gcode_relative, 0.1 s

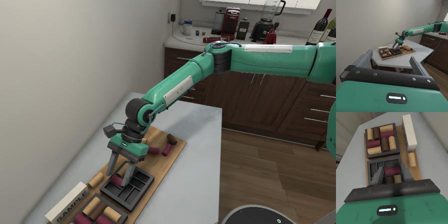R 720 38 59, 22 59 -78, 94 -35 0, 51. L 408 423 295, 68 -72 -13, -73 -67 -12, 110. Base. Camera 542 306 554, 10 -77 -63, -99 -16 4

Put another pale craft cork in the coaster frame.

T1 G91 G1 X-1.2 Y-17.6 Z3.3 A0.0 B0.0 C1.1 S55.1
